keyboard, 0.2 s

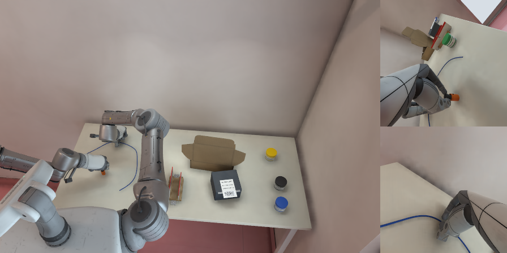R -352 1278 1054, 0 100 3, 19 -3 98, 0, tips 18 39 122, 19 62 123, 7 47 79, -11 43 70. L -396 1233 853, -3 90 43, -100 1 -9, 4, tips 16 -35 134, 17 -64 136, 7 -47 74, -11 -45 66. Base. Camera 2061, 1 74 68, 100 -2 0

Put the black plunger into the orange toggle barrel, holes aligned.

L> f3 x4
